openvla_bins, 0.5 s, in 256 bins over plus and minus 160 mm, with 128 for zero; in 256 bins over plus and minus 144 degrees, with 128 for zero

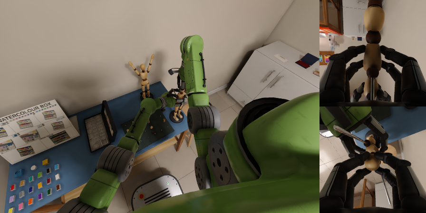R 133 -109 745, 0 56 83, -14 -82 55, 6, tips 19 -12 146, 18 10 146, -18 11 146, -18 -10 145. L 133 -67 811, 76 -27 59, -59 -67 45, 23, tips 18 19 145, 18 -20 146, -18 -22 146, -18 21 146. Base. Head -23 56. Camera 1643, 0 -56 -83

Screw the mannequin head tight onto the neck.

128 128 128 128 156 170 28 128 120 129 128 138 130 128 137 130 128 119 130 128 128 128 128 128 128 18 128 128 128 128 128 128 128 128 128 128 128 128 128 128 128 128 128
